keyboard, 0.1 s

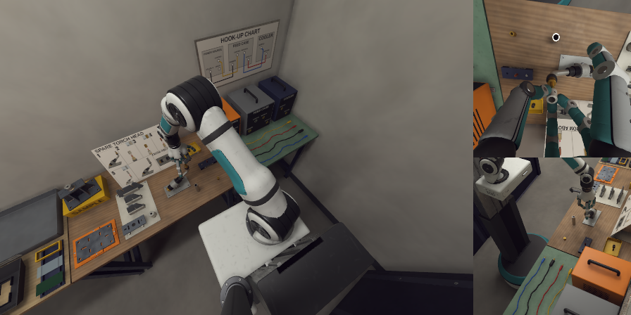R -305 774 497, 0 100 0, -96 0 26, 13, tips 0 -15 146, 89 -29 145, 8 12 146, -8 11 147, -89 -29 145. Base. Camera 1006, 0 83 56, 100 0 0

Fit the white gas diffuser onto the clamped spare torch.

> x13
